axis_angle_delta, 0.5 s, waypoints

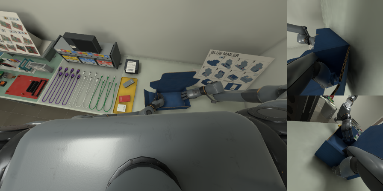R 350 -371 820, 6 4 -100, 1 100 4, 4, tips 17 50 121, 26 70 124, 6 71 124, -15 71 121. L 369 -129 836, 84 -1 -54, -1 100 -2, 0, tips 12 -40 121, 24 -53 125, 6 -53 123, -13 -51 122. Base. Head -3 69. Camera 102 -3 1568, 37 -2 -93, -5 -100 0

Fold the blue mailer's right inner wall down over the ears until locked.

right position: 0.1 -0.1 -0.9; rotation: 0.29 -0.95 -0.12 11.0; gripper: 0.0; thumb: 0.3 1.1 -0.5; index: 0.0 -0.7 -0.2; middle: 0.0 -0.6 -0.2; ring: 0.0 -0.5 -0.1
left position: 0.2 0.4 -1.2; rotation: 0.86 0.45 -0.26 0.5; gripper: 0.0; thumb: 0.9 -2.8 -1.4; index: -0.2 2.1 -0.9; middle: 0.0 0.7 -0.4; ring: 0.1 0.7 -0.3
base: 0.0 0.0 0.0
